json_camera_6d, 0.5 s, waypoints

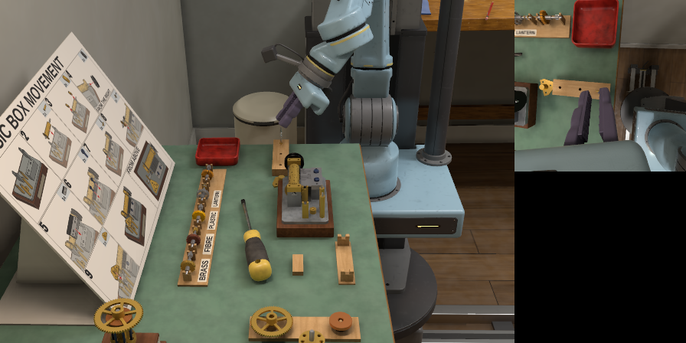R 50 -104 1256, -56 76 32, -21 -51 84, 13. Base. Camera 641, -4 -85 -52
{"arm": {"position": [0.050, -0.104, 1.256], "rotation": [-0.799, -0.404, -0.445, -0.210, -0.506, 0.836], "gripper": 0.013}, "base": [0.000, 0.000, 0.000]}

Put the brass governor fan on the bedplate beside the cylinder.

{"arm": {"position": [0.046, -0.093, 1.260], "rotation": [-0.799, -0.407, -0.443, -0.208, -0.505, 0.838], "gripper": 0.013}, "base": [0.000, 0.000, 0.000]}
